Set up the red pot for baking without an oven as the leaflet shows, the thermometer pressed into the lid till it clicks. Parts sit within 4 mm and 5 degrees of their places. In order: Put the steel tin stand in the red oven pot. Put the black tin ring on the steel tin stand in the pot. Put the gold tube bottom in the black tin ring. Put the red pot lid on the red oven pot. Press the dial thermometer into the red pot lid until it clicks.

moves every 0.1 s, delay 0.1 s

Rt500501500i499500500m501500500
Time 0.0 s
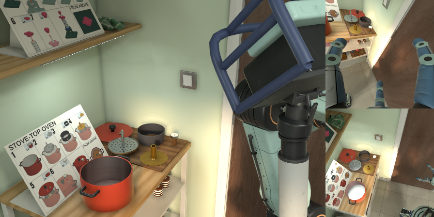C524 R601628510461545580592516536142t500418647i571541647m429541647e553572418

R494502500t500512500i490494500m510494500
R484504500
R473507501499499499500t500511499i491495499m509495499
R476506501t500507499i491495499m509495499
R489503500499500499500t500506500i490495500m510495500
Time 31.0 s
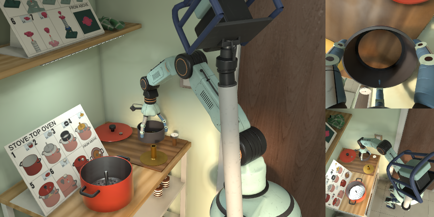C524 R484704639500600500555500584136t500425647i566538647m435538647e528600576

R496467464
R495472455
R494476451500499500500
R494479450
R494480450m518487504
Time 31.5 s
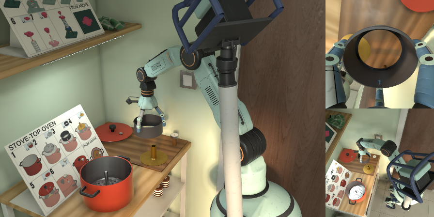C524 R481688620500600501554499584135t500424647i566538647m435537647e533585560

R493481450
R491483449499499500500
R489484449
R487485450i485488504m518487504
R485487450499499499500
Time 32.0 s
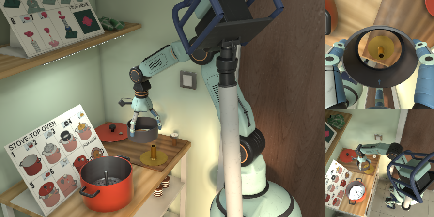C524 R475678592500600501553499585135t500424647i566538647m434537647e538576544

R483489450
R481492451
R478494452
R476496452499499500500
R474498453i486488504m517486504
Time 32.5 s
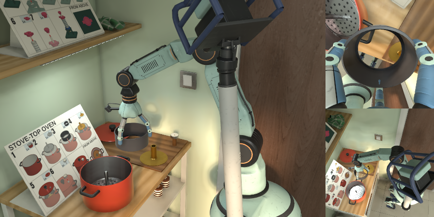C524 R465672565501600501553499585135t500424647i566538647m435537647e539573536

R472499453
R472500453
R474502457499499501500
R476505461
R480508469
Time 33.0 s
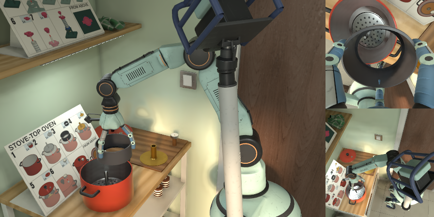C524 R449672540501600500552499586135t500424647i567537647m435537647e530577530

R487511480500500500500
R494510490
hold
R500501500i486488504m516486503
hold
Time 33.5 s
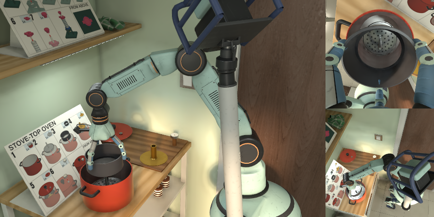C524 R443677530501600501551499586135t500424647i567537647m435537647e523580528

hold
R501508501
R501517501
R501526501
R500531501
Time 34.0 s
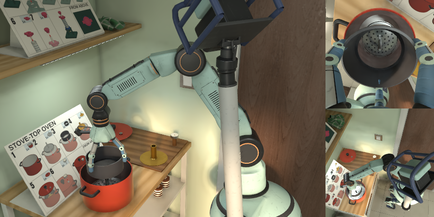C524 R443680530500600500551500586135t500423647i567537647m435536647e522581528

R500533500i487489504m515485504
R501533500500500501500
R500529500
R500524500
R500517500
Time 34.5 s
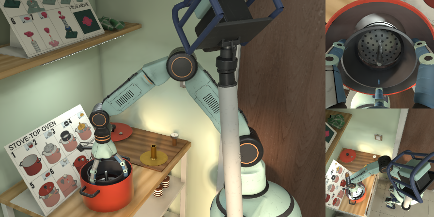C524 R443698530500600500551500586135t500423647i567536648m434536647e516585528

R501511500
R500508500
R500507500
hold
hold
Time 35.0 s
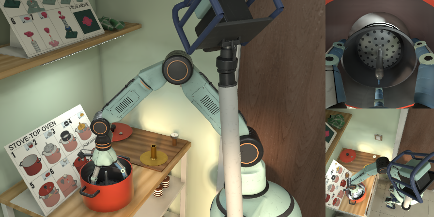C524 R443705530500600500551500586135t500423647i567536648m434536647e513588529

Rt500511503i491493503m512489503
Rt500504501i497498501m504496501
R500501500t500499500i501500500m499501500
Rt500497500i503501500m497501500
Rt500495500i504502500m496502501
R500499500t500491497i508506496m493505497
R500492500t500492497i507507496m494506497
R500482500t500495497i504505497
R500473500t500500499i500502499m499502499
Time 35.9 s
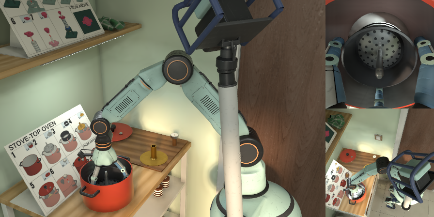C524 R443703530500600500551500586142t500413644i575542645m426541645e513587529

R500469500i499500500
R500471500
R500476500
R500486500
R500495500
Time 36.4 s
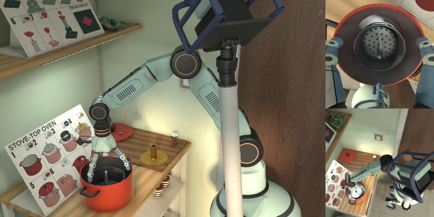C524 R443688530499600500551500586142t500413643i575543644m425543644e520582528

hold
hold
R503495504t500505503i495497503m505497503
R506490510t500511503i490494503m511494503
R513490520500502501500t500511502
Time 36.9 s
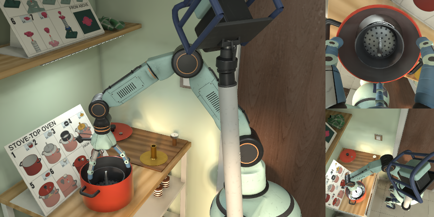C524 R443686531500600500551500586142t500414644i574543644m425543644e521582528

R520495529501504502500t500508501i490494501m511494501
R525500537502506504500i490494500m510495500
R528503542502508505500t500506500i490494499m509495499
R530504544502510506500t500508500i491495500m509495500
R530505544502510507500t500509500i490494500m509494500
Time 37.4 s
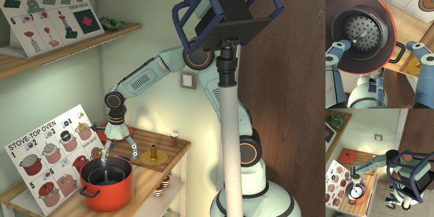C524 R455684547494600502558502581121t500427647i558533647m443533647e532576533

R529505543502510507500t500508500i489494500m510494500
R528505543502510506500t500508500i490494500m510494500
R528505544502510506500t500508500i490494500m510494500
R529505543502510507500t500509500i490494500m510494500
R529505543502510507500t500509500i490494500m510494500
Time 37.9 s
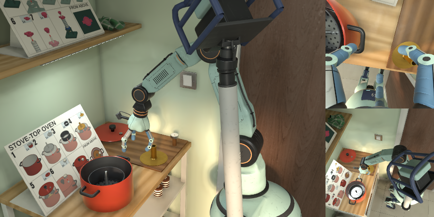C524 R471687571482598507572508569090t500441647i543525647m456525647e544571536

R528507542501509506500t500509500i490494500m511494500
R525510539501507505500t500509500i490495500m510495500
R521513534501505503500t500512500i495498500m505497500
R514515522501503502500t500512500i496498500m504498500
R507516511t500512500
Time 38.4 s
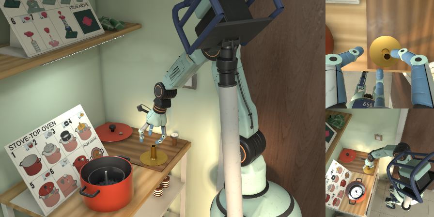C524 R486691593473595512580515557059t500455647i530517647m470517647e548571540

R503510504t500502499i495497499m505497499
Rt500505498i490494497m510494497
Rt500503499i497498499m503498499
Rt500508499i494496498m506496498
R500501499t500499501i504502501m496502501
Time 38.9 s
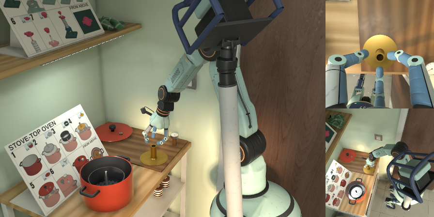C524 R488696596472595513581516557040t500466645i522513645m478513645e546572543

R500507499t500500501i506503501m494503501
R500514500i506504502
R500519500
R500521500
R500517500
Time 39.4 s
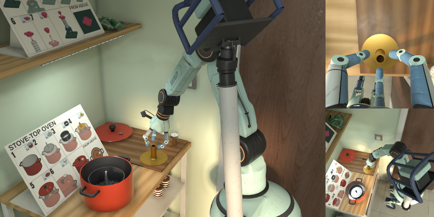C524 R488701596472595513581516557047t500468646i527516646m473515646e544574546

R500512500
R500507499
R500502500
hold
hold
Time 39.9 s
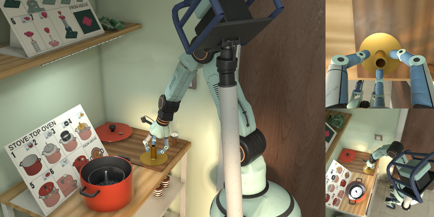C524 R488707596472595513581516557047t500468646i527516647m472516646e540576549

Rt500504500i496497500m503498500
hold
Rt500504500i496497500m503498500
Rt500504501i496497500m503498501
Rt500504501i496497500m503499501
Rt500505500i495498500m504498500
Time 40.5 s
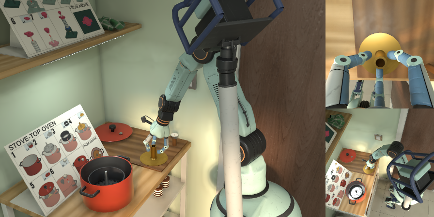C524 R488707596472595513581516557038t500473647i523513647m475514646e541576549

Rt500506500i495498500m505498500
Rt500506500i495498500m505497500
Rt500506500i495497500m504498500
Rt500506500i500500499m505497500
Rt500506497i492495496m508496496
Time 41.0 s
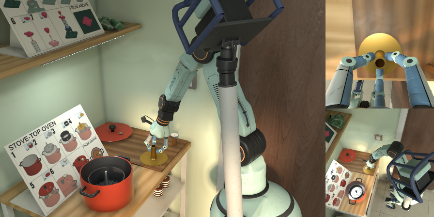C524 R488707596472595513581516557025t500481648i517510647m481511647e541576549

Rt500512494i484491491m515491492
Rt500514492i480489489m518489489
R500500500t500513493i481489490m517490491
Rm517491491
Ri481489489
Rt500513493m518491490
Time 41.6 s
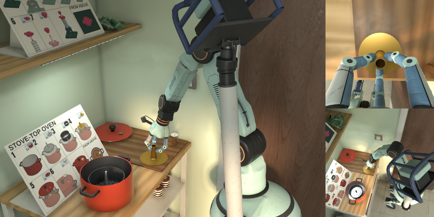C524 R488707596472595513581516557022t500483646i517509646m482510646e540576549

R500498500t500514493i480490489
R500489500m519491490
R499478499i479489488
R498467492t500514493m520490489
R496461483
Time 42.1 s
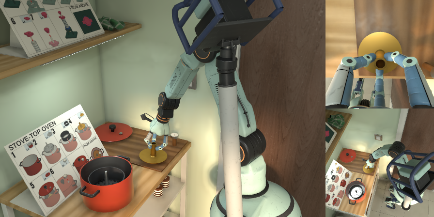C524 R488702596472595513581516557021t500483646i517510646m482510646e543574546

R493460472500500499500
R491464463500499499500
R489468458499499499500
R488472456499499499500
R485475455499499499500
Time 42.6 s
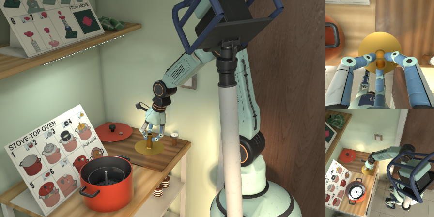C524 R484682580473595513581515557021t500483646i517510646m482510646e556568531

R481477454499499499500
R477481456499499499500
R472485457498499499500
R467489458498499499500
R464493459499499499500
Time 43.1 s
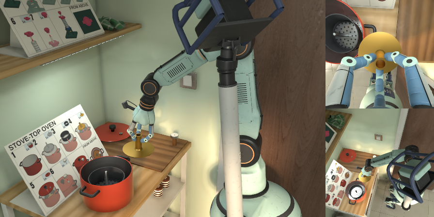C524 R472670556475596513580513558021t500483646i517510646m482510646e561566527

R461496462499499499500m520491489
R460500464
R462503467499499500500
R467506472499499500500
R477510480
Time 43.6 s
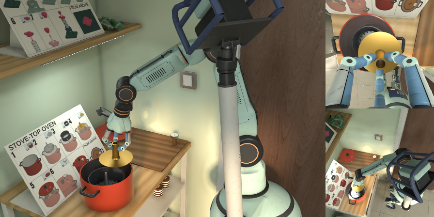C524 R451669536477597511579512559021t500483646i517510646m483510646e544570527

R487512489
R494508496
hold
hold
hold
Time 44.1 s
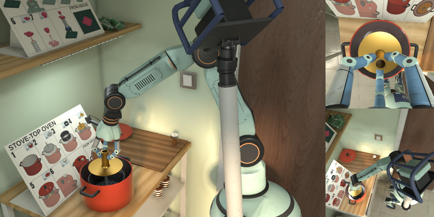C524 R443674530477597511579512560021t500483646i517509646m483510646e536573526

R500508500i478490488
R499516499
R498520499
R499520500
R500520500500500499500
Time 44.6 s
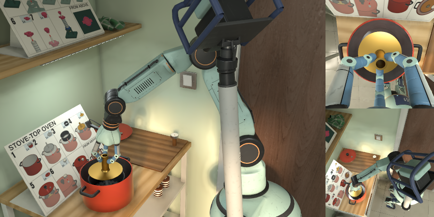C524 R443679530477597511579513560021t500483646i516510646m483510646e533574526

R501520500m521492489
R500520500
R500520500
R500520500
R500519500500500499500
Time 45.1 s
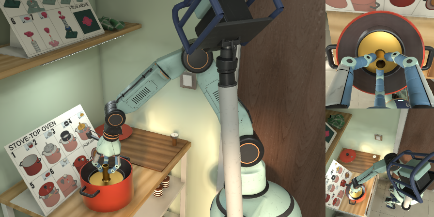C524 R443691530478597511579512560021t500483646i516510646m483511646e527578526

R500517500
R500514500
R501511500
R501508500
hold
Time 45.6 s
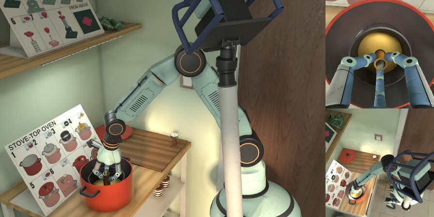C524 R443700530479597510579511560021t500483646i516510646m483511646e522581526

R500501500
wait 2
Rt500507497i488494495m511495495
R500500500t500500499i499500500m501500500
Rt500498500i502501500m498501500
Rt500496500i503502500m497502500
Rt500489500i509505499m491505499
Rt500488501i509505500m490505500
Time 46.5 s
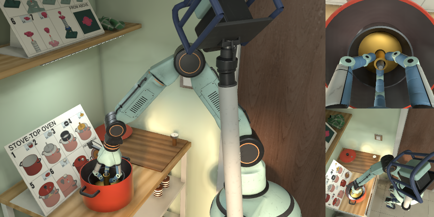C524 R443700530479597510579511560027t500481646i519511647m480512646e522581526

Ri507504500m494503500
Ri503501500
Rt500499500m501499500
hold
R500498500t500496500i503502500m497501500
R500489500
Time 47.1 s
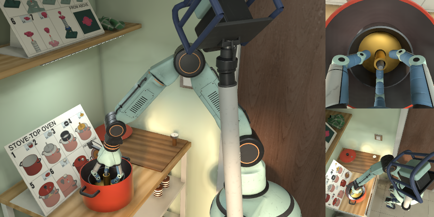C524 R443701530479597510579511560046t500469647i527515646m473516646e522581526

R500479500t500497500
R500469504
R500465511500501500500
R501469526501503500500
R502478540501504500500
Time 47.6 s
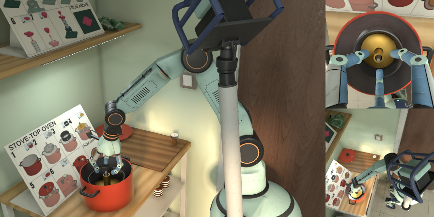C524 R443688532478597511580511559053t500465647i530517646m470517646e529577527

R503488548501507500500
R503494552501509500500
R502499553502510501500
R502501553502511501500
R501501552502511501500
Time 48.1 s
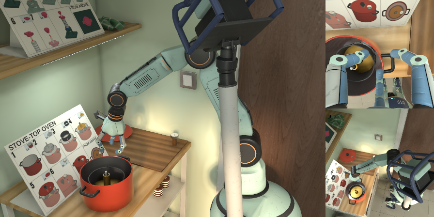C524 R445681558480597515587511548053t500465647i530517646m470517646e532576533

R499502553503511501500
R497503553503511501500
R495504553503511502500
R493505553503511502500
R491506552503511502500
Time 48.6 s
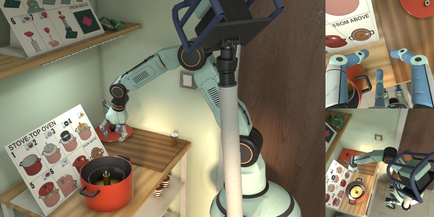C524 R446683587481596522595511529053t500465647i530517646m470517646e528580542

R490507552502511502500
R489508552502511502500
R488508552503511503500
R486508552503511503500
R486509551503510503500
